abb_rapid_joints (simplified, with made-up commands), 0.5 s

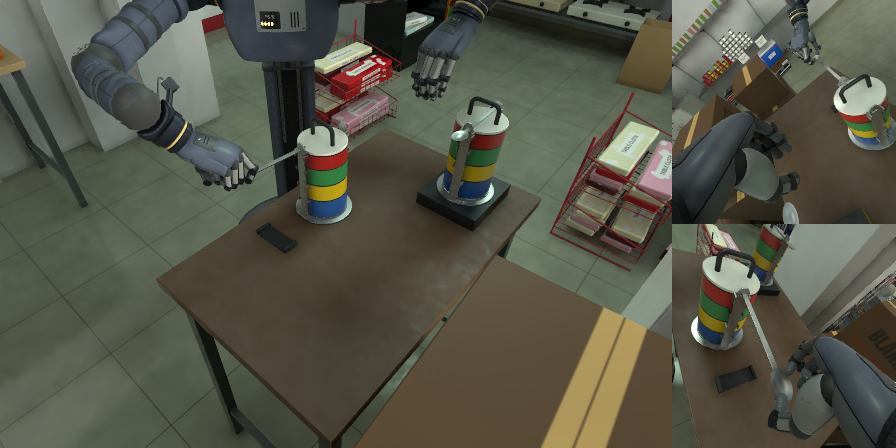R joints 72 30 -63 71 103 -78 -48, 589 -92 196, -10 7 -99, 9 99 6, 15, tips 17 26 106, 17 68 109, 6 45 63, -10 42 57, -21 39 55. L joints 112 81 -97 114 110 -61 -16, 469 296 324, 6 -7 -100, -67 74 -9, 26, tips 15 -26 124, 21 -68 126, 4 -67 125, -12 -68 122, -28 -70 109. Torso joints 695. Camera 1275 66 734, -72 4 -69, 6 100 0
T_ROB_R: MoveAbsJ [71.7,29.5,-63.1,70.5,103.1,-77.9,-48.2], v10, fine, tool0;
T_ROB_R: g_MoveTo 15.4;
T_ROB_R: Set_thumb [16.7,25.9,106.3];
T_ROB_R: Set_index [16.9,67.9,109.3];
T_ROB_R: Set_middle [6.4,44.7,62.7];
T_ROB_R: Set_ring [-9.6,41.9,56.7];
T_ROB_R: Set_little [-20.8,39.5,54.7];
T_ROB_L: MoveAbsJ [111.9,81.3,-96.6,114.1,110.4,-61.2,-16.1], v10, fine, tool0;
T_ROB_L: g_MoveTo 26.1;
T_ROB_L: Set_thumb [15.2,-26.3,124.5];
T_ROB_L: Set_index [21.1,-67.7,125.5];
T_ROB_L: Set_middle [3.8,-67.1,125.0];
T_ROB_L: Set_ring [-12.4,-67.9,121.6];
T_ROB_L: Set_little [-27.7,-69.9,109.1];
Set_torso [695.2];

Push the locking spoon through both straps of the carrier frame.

T_ROB_R: MoveAbsJ [69.8,29.6,-63.8,79.9,100.7,-74.1,-39.9], v150, fine, tool0;
T_ROB_R: g_MoveTo 0.9;
T_ROB_R: Set_thumb [17.9,30.9,104.9];
T_ROB_R: Set_index [17.8,61.9,106.7];
T_ROB_R: Set_middle [6.4,44.7,62.6];
T_ROB_R: Set_ring [-9.7,42.1,56.3];
T_ROB_R: Set_little [-20.2,39.5,55.1];
T_ROB_L: g_MoveTo 25.6;
T_ROB_L: Set_thumb [15.1,-26.4,124.5];
T_ROB_L: Set_index [21.1,-67.9,125.6];
T_ROB_L: Set_middle [3.8,-66.4,124.7];
T_ROB_L: Set_ring [-12.4,-68.0,121.6];
T_ROB_L: Set_little [-27.8,-70.0,109.1];
